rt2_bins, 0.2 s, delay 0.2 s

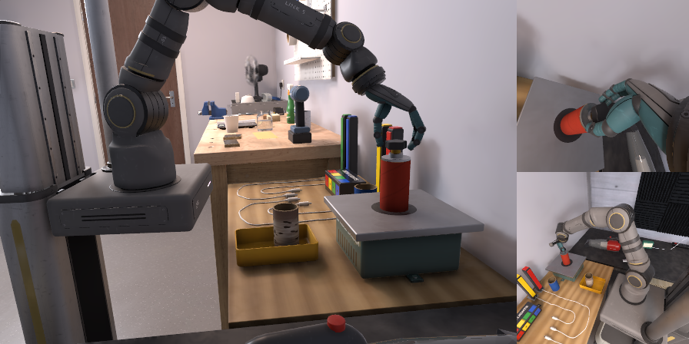R 578 -54 237, -2 1 -100, 88 -47 -2, 45, tips 13 11 104, 18 69 105, 4 69 106. Base. Camera 334 -767 365, -4 97 -24, 100 2 -5

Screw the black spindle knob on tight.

0 128 128 129 128 127 211 111 128 128 128 128 128 128 128 128 128 128 128 128
